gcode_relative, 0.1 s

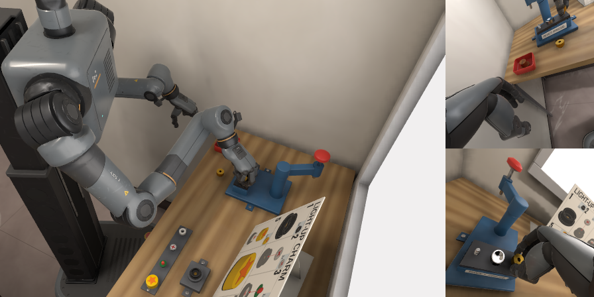R 518 -45 79, 1 0 -100, 72 -70 1, 17, tips 18 29 124, 25 63 125, 6 62 124, -14 43 56. L 314 236 44, -10 -1 -99, -99 -5 10, 40, tips 17 -18 123, 26 -75 124, 6 -75 125, -13 -40 67. Base. Camera 386 -759 932, 6 70 -71, 100 -2 6

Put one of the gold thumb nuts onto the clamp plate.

T1 G91 G1 X0.2 Y0.3 Z2.0 A0.0 B0.2 C-0.1 S2.2
T1 M100 (thumb) -2.2 -9.8 3.7
T1 M100 (index) 0.5 6.1 2.5
T1 M100 (middle) 0.0 3.9 1.6
T2 G91 G1 X0.0 Y0.0 Z0.0 A0.0 B0.0 C0.0 S40.7
